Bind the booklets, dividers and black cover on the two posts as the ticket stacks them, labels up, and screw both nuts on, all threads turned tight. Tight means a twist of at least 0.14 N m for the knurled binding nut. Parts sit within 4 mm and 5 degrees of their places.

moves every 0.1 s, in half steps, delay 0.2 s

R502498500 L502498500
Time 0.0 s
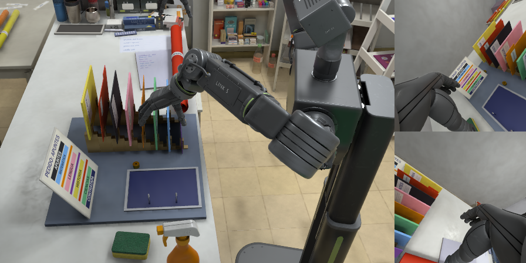C541 R483645562500600500402500518080t513490603i518589604m503590605r489590602l476588586e577613584 L481660442500600500598500482081t513510603i518411604m503410605r489410602l476412586e548618376

hold
Ri501500500r500491501l500498501
Rm501500500r500464495l502480506
R504500498i502500500m502500500r502447473l505455497
Rr502458456l506449473 L504500498
Rl503469461
Rl502491469
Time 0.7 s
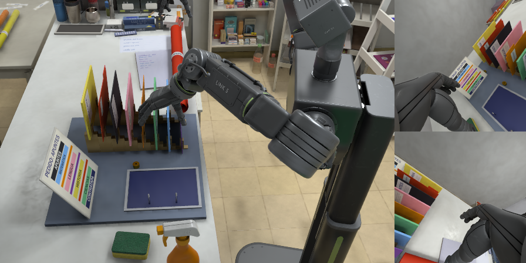C541 R483645562500600500402500518080t513490603i519589604m505590605r490542586l479553589e577613584 L481660442500600500598500482081t513510603i518411604m503410605r489410602l476412586e548618376

Rl500500489
Rr500500496l501500496
R502498500r500501497 B499498503
B497491510
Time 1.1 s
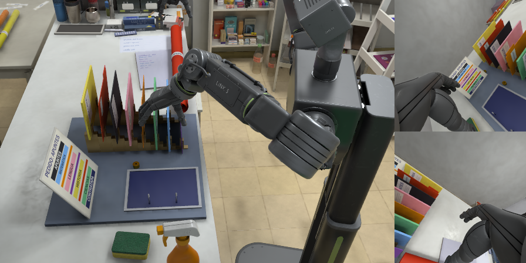C541 R483645562500600500402500518080t513489603i520589604m505590605r491534559l482533553e577613584 L481660442500600500598500482081t513510603i518411604m503410605r489410602l476412586e548618376

Rr500500499l500500499 B494482521
B490473532
B487465541
B485457549
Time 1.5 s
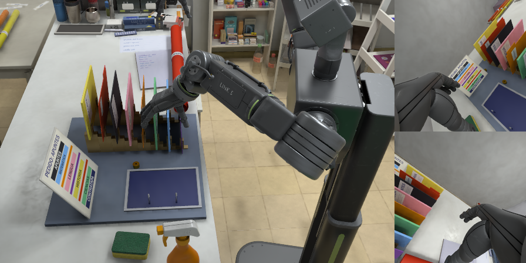C541 R481645560500600501401500513080t513489603i520589604m505590605r491534556l482533550e574613589 L485660441500600500599500487081t513510603i518411604m503410605r489410602l476412586e558618379

B484450557
B483445564
B482441569
B480437573
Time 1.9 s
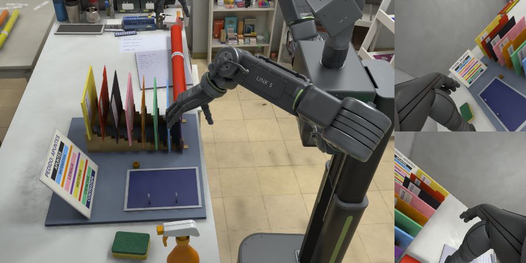C541 R480645560500600500400500498080t513489603i520589604m505590605r491534556l482533550e566613602 L503660443500600500600500502081t513510603i518411604m503410605r489410602l476412586e585618394

B480435575
B480434576
B480435575
B480437573
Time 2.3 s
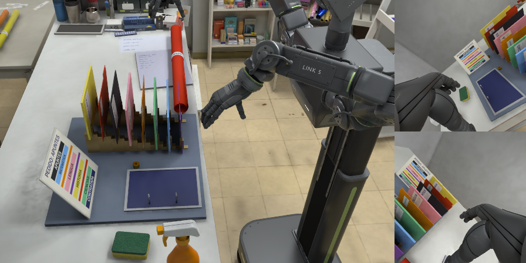C541 R477645557500600500403500476080t513489603i520589604m505590605r491534556l482533550e550613618 L525660448500600500597500525081t513510603i518411604m503410605r489410602l476412586e617618419

B481440569
B483444564
B484450558
B486457550
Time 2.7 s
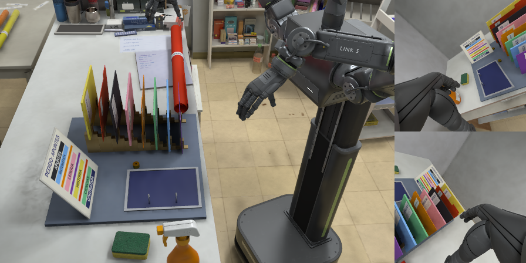C541 R474645555500600500411500455080t513489603i520589604m505590605r491534556l482533550e533613629 L544660459500600500589500545081t513510603i518411604m503410605r489410602l476412586e640618449

B488465542
B490473532
L504500494 B493481522
B496490512
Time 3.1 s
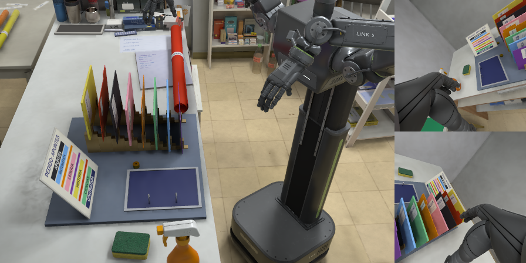C541 R472645553500600500418500443080t513489603i520589604m505590605r491534556l482533550e522613634 L556660468500600500582500557081t513510603i518411604m503410605r489410602l476412586e652618469

hold
hold
hold
hold
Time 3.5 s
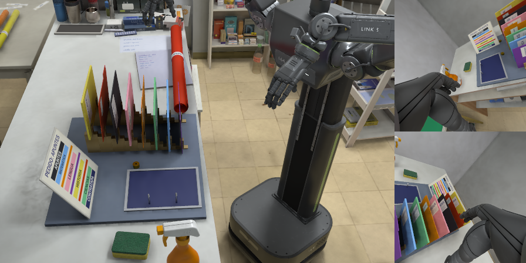C541 R472645552500600500420500440080t513489603i520589604m505590605r491534556l482533550e520613635 L558660469500600500580500560081t513510603i518411604m503410605r489410602l476412586e653618473

hold
hold
hold
hold
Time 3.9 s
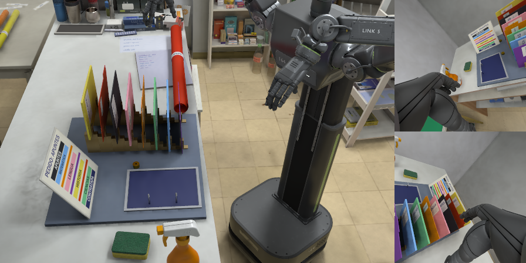C541 R472645552500600500420500440080t513489603i520589604m505590605r491534556l482533550e520613635 L559660469500600500580500560081t513510603i518411604m503410605r489410602l476412586e653618473

hold
R502504500 L502504500
R502516502e498518498 L502516502e498518500
R502532504e500536498 L502532502e498534500
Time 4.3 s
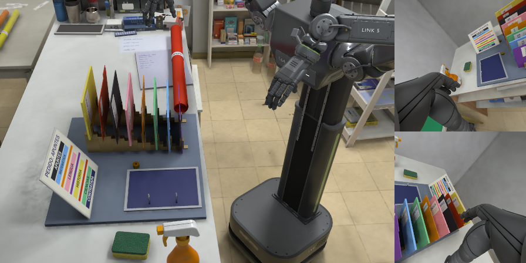C541 R472645552500600500420500440080t513489603i520589604m505590605r491534556l482533550e520613635 L559660469500600500580500560081t513510603i518411604m503410605r489410602l476412586e653618473

R502544504e500548498 L502544502e498548500
R502544502e500548498 L502544502e498546500
R502532500e500534498 L502532502e498534500
R504516500
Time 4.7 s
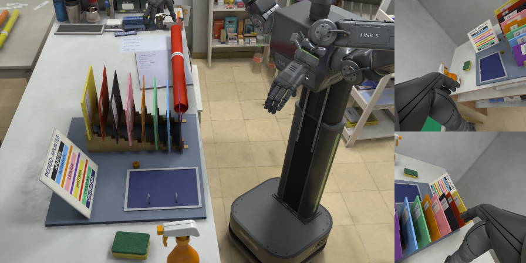C541 R472651552500600500420500440080t513489603i520589604m505590605r491534556l482533550e520619635 L559665469500600500580500560081t513510603i518411604m503410605r489410602l476412586e653624473

L504504502
hold
hold
hold
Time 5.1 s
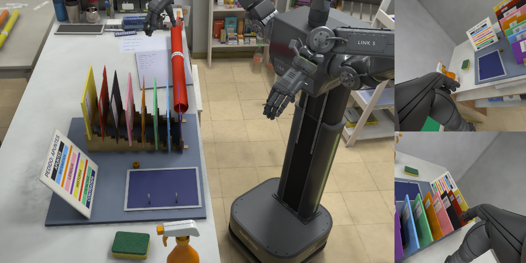C541 R472653552500600500420500440080t513489603i520589604m505590605r491534556l482533550e521621635 L559668469500600500580500560081t513510603i518411604m503410605r489410602l476412586e653626473

hold
R498498504500500502500
R491494511498500506500
R476488522493498513500
R457482539488496525500e507512539
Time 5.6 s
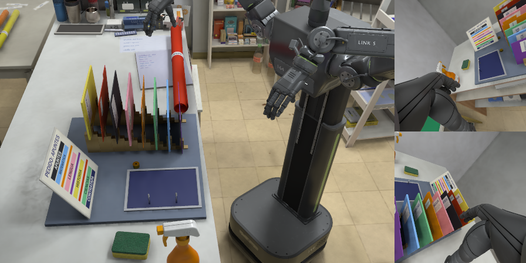C541 R472653552499600500420499440080t513489603i520589604m505590605r491534556l482533550e521621635 L559668469500600500580500560081t513510603i518411604m503410605r489410602l476412586e653626473

R439476553485494535500e509520557
R428470570482492547500e514530571
R421468582479486558500e515544586
R423468586478480568500e516562596
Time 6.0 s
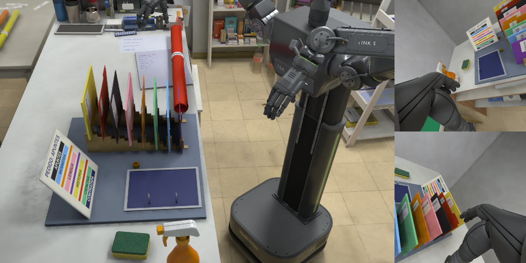C541 R462650559483598492423482439080t513489603i520589604m505590605r491534556l482533550e522624643 L559668469500600500580500560081t513510603i518411604m503410605r489410602l476412586e653626473

R431472585480472577500e514578599
R448478574481464587500e510598599
R469482558486458597500e507612591
R491480539499456608500e502616574
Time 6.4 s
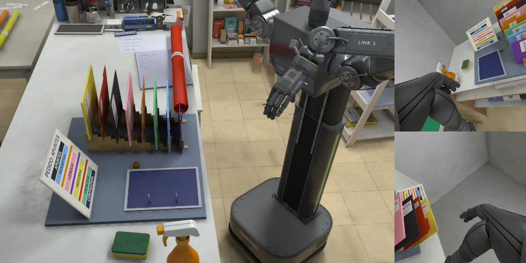C541 R449645572448582476447447434080t513489603i520589604m505590605r491534556l482533550e524636660 L559668469500600500580500560081t513510603i518411604m503410605r489410602l476412586e653626473

R506476527516460618500e499608556
R512470519534470627500e495596538
R517468513547480636500e494582526
R526472504557486643500
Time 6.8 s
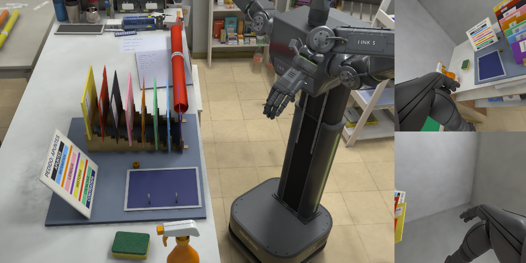C541 R446640578416539463502434425080t513489603i520589604m505590605r491534556l482533550e525653670 L559668469500600500580500560081t513510603i518411604m503410605r489410602l476412586e653626473

R539482487564488648500
R555496468568488650500
R566514449572488654500e473562492
R578532434573486657500e469554483
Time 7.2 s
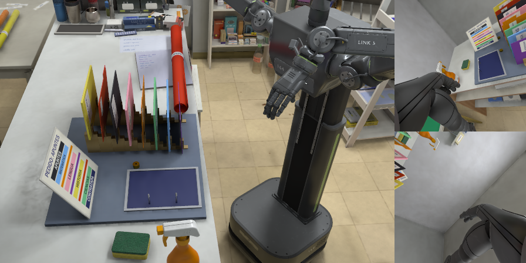C541 R451634577411479459544483412080t513489603i520589604m505590605r491534556l482533550e523665672 L559668469500600500580500560081t513510603i518411604m503410605r489410602l476412586e653626473

R585548421575482659500e464550475
R585566413579480657500e459544467
R580580410579478657500e455532460 Le498494500
R569592415580478655500e455522456 Le498496502
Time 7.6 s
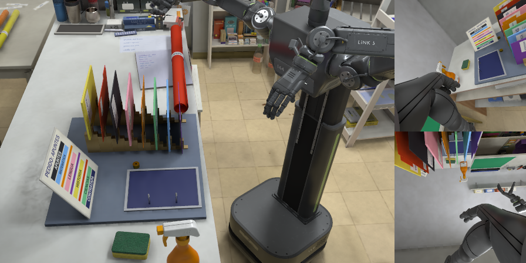C541 R465639564455439434534556425080t513489603i520589604m505590605r491534556l482533550e518673669 L559668469500600500580500560081t513510603i518411604m503410605r489410602l476412586e653626473

R557596422580478653500e456510454
R542596431580478649500e456500452 Le498504500
R523590444581480643500e460492451
R504580456577482635500e462484453 Le498504500
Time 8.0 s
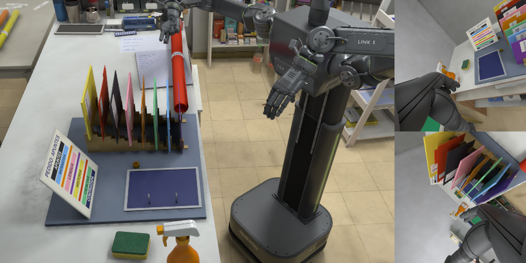C541 R476655550511461409475588459080t513489603i520589604m505590605r491534556l482533550e511676662 L559668469500600500580500560081t513510603i518411604m503410605r489410602l476412586e653625473

R487566469574486626500e469476457
R474550480571490618500e471472458
R465532489565494608500e477470464
R460516497558498597500e481470466
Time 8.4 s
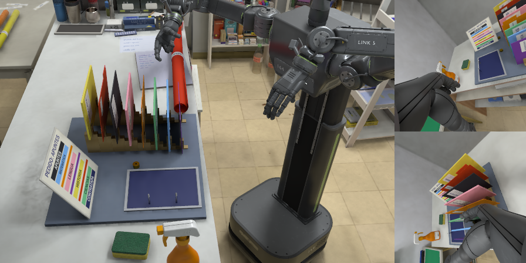C541 R476669544529517406421560486080t513489603i520589604m505590605r491534556l482533550e506673656 L559668469500600500580500560081t513510603i518411604m503410605r489410602l476412586e653626473

R460504501551500584500e484472471
R463496505544502572500e488474475
R469490506537502559500e490476477
R475488506528502546500e493480483
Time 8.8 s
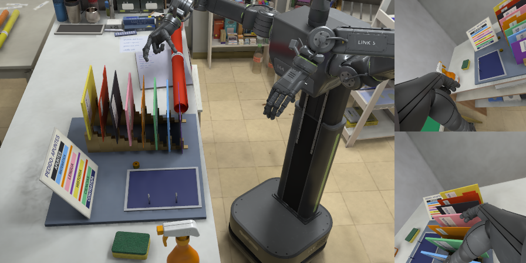C541 R469672544512556418401517497080t513489603i520589604m505590605r491534556l482533550e503669651 L559668469500600500580500560081t513510603i518411604m503410605r489410602l476412586e653626473

R484488505519502532500
R492492503512502519500
hold
hold
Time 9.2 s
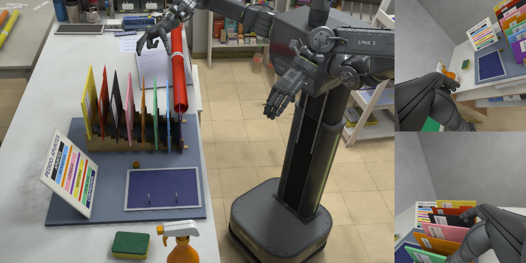C541 R465671545499567426400497499080t513489603i520589604m505590605r491534556l482533550e502666649 L559668469500600500580500560081t513510603i518411604m503410605r489410602l476412586e653626473

R502498502500500502500
hold
hold
hold
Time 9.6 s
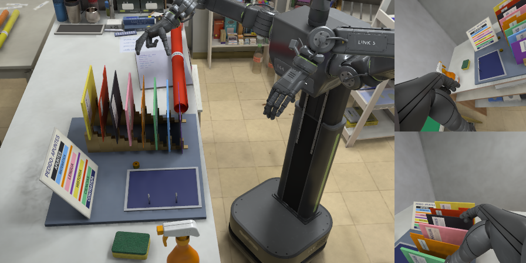C541 R465671545497568427400494499080t513489603i520589604m505590605r491534556l482533550e502666649 L559668469500600500580500560081t513510603i518411604m503410605r489410602l476412586e653626473

hold
hold
R504496500
hold
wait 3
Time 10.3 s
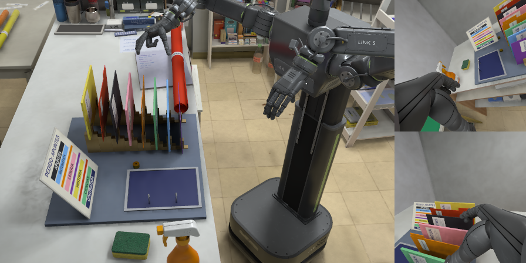C541 R465671545497568427400494499080t513489603i520589604m505590605r491534556l482533550e502666649 L559668469500600500580500560081t513510603i518411604m503410605r489410602l476412586e653626473

R504502502t500505501i500492501m500495500
R504504502t500510501i500487501m500489500
R504510502t500511501i500487500m500488500
R502514500t500512500i500489500m500488500
R502518500t500512500i500488500m500488500
R502522500t500512500i500488500m500488500
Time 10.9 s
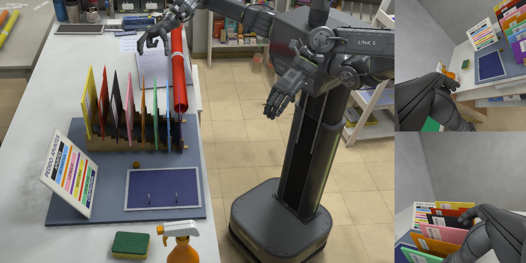C541 R465672545497568427400494499064t513500605i520575605m505578605r491534556l482533550e502666649 L559668469500600500580500560081t513510603i518411604m503410605r489410602l476412586e653626473

R502524502t500512500i500488500m500488500
R504526502t500511500i500488500m500488500
R504526502t500510500i500495500m500488500
R504526500t500509500i500495500m500495500
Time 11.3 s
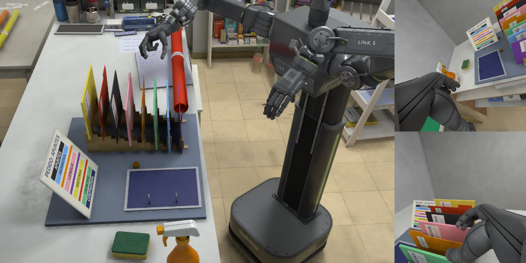C541 R465676545497568427400494499034t513515605i520560605m505563605r491534556l482533550e503668650 L559668469500600500580500560081t513510603i518411604m503410605r489410602l476412586e653626473

R502526500t500504500m500496500
R502526500t500502500i500499500m500499500
R502526502t501510497i499494498m500493498r500500499l500500499
R502526502t500502500i500499500m500499500l501500500
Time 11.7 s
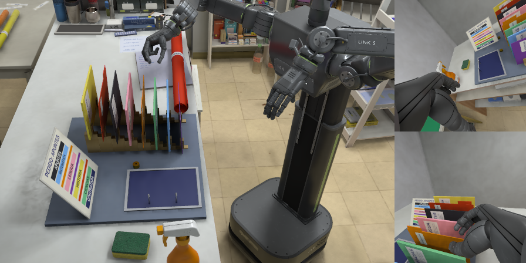C541 R465680545497568427400494499018t513523605i520554606m505555606r491534556l482533550e503669650 L559668469500600500580500560081t513510603i518411604m503410605r489410602l476412586e653626473

R502526502t500508498i500496499m500496499l500500499
R502526500t499497501i501502501m500502501l500500501
R502524500
R502520500
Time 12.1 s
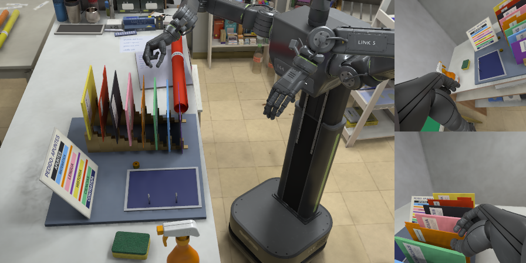C541 R465684545497568427400494499008t513530603i520551605m505551605r491534555l482533550e503671651 L559668469500600500580500560081t513510603i518411604m503410605r489410602l476412586e653626473

R504516502i500501500m500501500
R504510502
R504506502l500500499
R502502500
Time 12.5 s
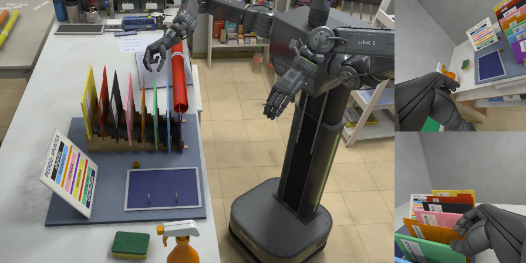C541 R465688545497568427400494499014t512526604i520553605m505553605r491534555l482533551e503672651 L559668469500600500580500560081t513510603i518411604m503410605r489410602l476412586e653626473

R502500500
hold
Rr500500501
hold
hold
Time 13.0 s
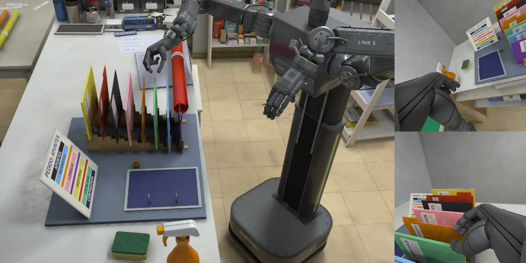C541 R465688545497568427400494499014t512526604i520553605m505553605r492534556l482533550e503672651 L559668469500600500580500560081t513510603i518411604m503410605r489410602l476412586e653626473

R502504498
R502512494
R503526488
R503536482
R504546478
R504548476
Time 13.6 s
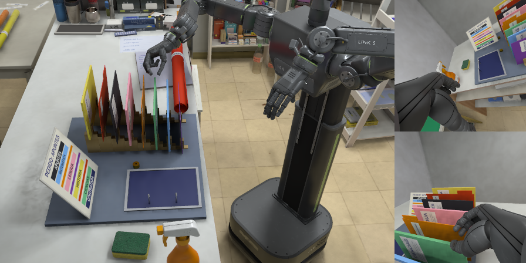C541 R465692543497568427400494499014t512526604i520553605m505553605r492534556l482533550e502673650 L559668469500600500580500560081t513510603i518411604m503410605r489410602l476412586e653626473

R504542480
R503534484e491506483
Re495500490
R502510496
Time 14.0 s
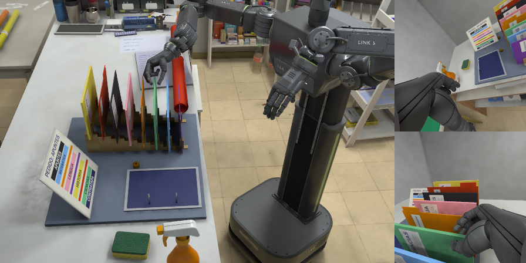C541 R465699540497568427400494499014t512526604i520553605m505553605r492534556l482533550e501675647 L559668469500600500580500560081t513510603i518411604m503410605r489410602l476412586e653626473

hold
Rt500503500i500497500m500497500
Rt500505500i500495500m500495500
Ri500495500m500495500
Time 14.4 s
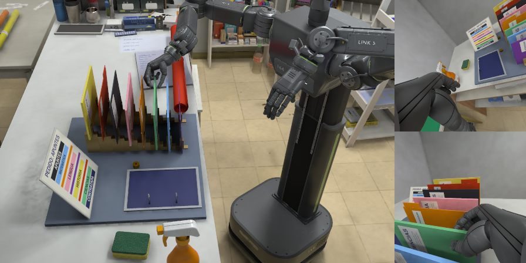C541 R465700539497568427400494499013t512526604i520552605m505552605r492534556l482533550e500674647 L559668469500600500580500560081t513510603i518411604m503410605r489410602l476412586e653626473

Rt500505500i500495500m500495500
Rt500504500i500495500m500495500
Rt501500500i500494500
Rt501510496i499495498m500496497r500500499
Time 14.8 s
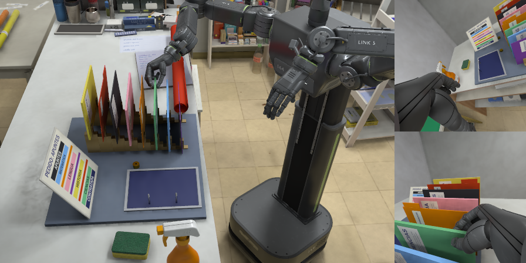C541 R465700539497568427400494499003t512531605i521547606m505547606r492534556l482533550e500674647 L559668469500600500580500560081t513510603i518411604m503410605r489410602l476412586e653626473

Rt504528486i496488493m499488492r500500498l501500498
Rt507542472i495482488m498482487r500500497
Rt508542469i495479487m497480486
Rt508541470r500500498l501500498
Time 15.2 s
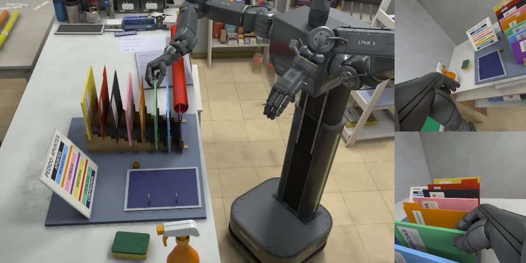C541 R465701539497568427400494499000t512533604i519545605m506545605r492534554l482533548e500674647 L559668469500600500580500560081t513510603i518411604m503410605r489410602l476412586e653626473

Ri496478487m497479486r500500498
Rr500500498l500500498
Rr500500498l500500498
hold
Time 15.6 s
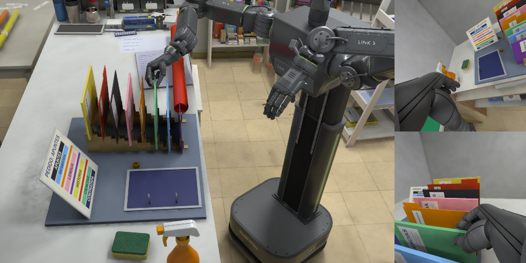C541 R465700539497568427400494499000t512534603i519545605m506546605r492533551l482533546e500674647 L559668469500600500580500560081t513510603i518411604m503410605r489410602l476412586e653626473

Ri495478488r500500498l500501498
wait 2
R502490500t507540471r500501499l500501499
R502480500
R502462500498500500500
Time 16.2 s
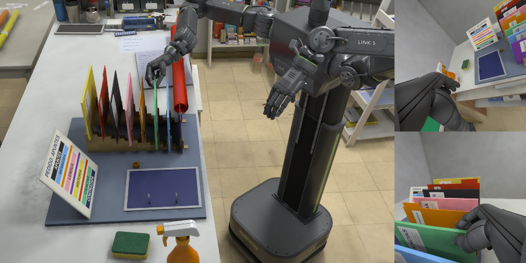C541 R465700539497568427400494499000t513534603i520545605m506546605r492534549l482534544e500674647 L559668469500600500580500560081t513510603i518411604m503410605r489410602l476412586e653626473

R502442500
R502418500494500500500r500501499
R504396498490500499500
R504376496486500499500
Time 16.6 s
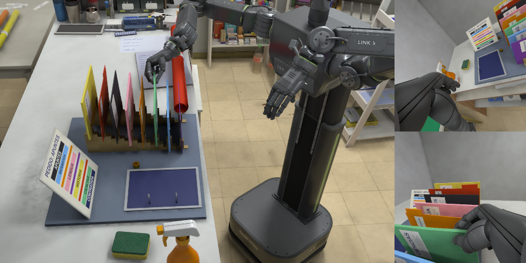C541 R465693539497567426400494499000t512534603i520545605m506546605r492535548l482535543e500672646 L559668469500600500580500560081t513510603i518411604m503410605r489410602l476412586e653626473

R504364494482500499500
R505362490480500498500e497460484
R507370487478502496500r499501499e496460478
R510392481477506492500e494464473
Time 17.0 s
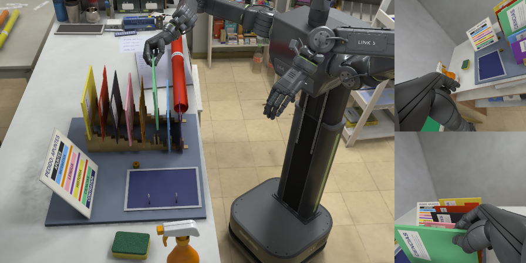C541 R465672538497561421400495500000t512534603i520545605m506546605r492535548l482535543e500667645 L559668469500600500580500560081t513510603i518411604m503410605r489410602l476412586e653626473

R514418471475512486500
R521452460474516480500
R524480450472520474500
R529500444470524469500
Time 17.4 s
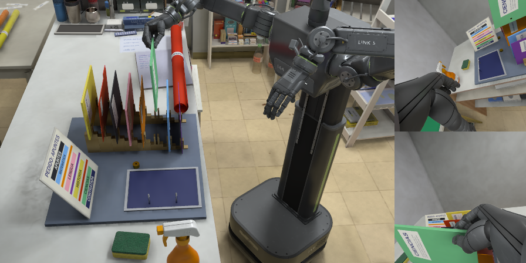C541 R467657533497550414400502505000t512534603i520545605m506546605r491536547l482535543e499662640 L559668469500600500580500560081t513510603i518411604m503410605r489410602l476412586e653626473

R529510442469526467500
R531516440469526467500
R531516440469526467500
R531518438469526465500
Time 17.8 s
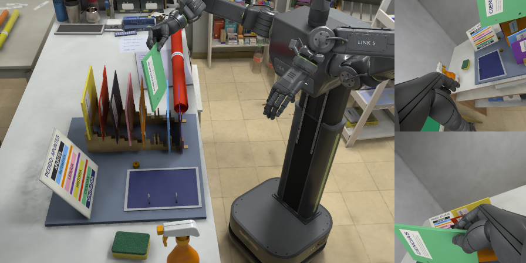C541 R471658524492537407404521516000t512534603i520545605m506546605r491536547l482535543e496662632 L559668469500600500580500560081t513510603i518411604m503410605r489410602l476412586e653626473

R531518438469526465500e488498427
R533518438469526465500e492490429
R533522438469526465500e498478430
R537532437469526465500e502472430
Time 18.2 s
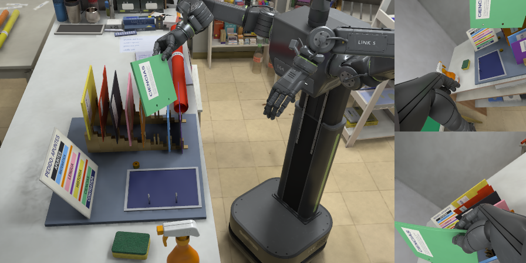C541 R475660513484523404413542524000t512534603i520545605m506546605r491536547l482535543e494661620 L559668469500600500580500560081t513510603i518411604m503410605r489410602l476412586e653626473

R537546435469526465500e506470424
R542562431469526467500e511468419
R544578427471526465500e515468409
R546588426471526465500e520472401
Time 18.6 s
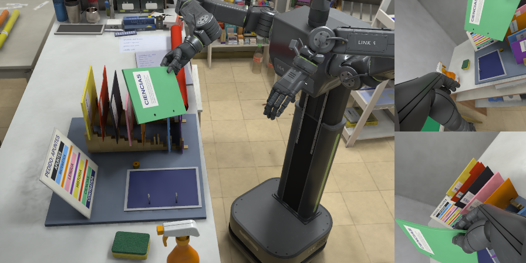C541 R480667502474510404427562527000t512534603i520545605m506546605r491536547l482535543e494657609 L559668469500600500580500560081t513510603i518411604m503410605r489410602l476412586e653626473

R546594426471526465500e525480396
R548596426469526465500e527496392
R546598426469526465500e529514390
R546598428471526465500e531528392
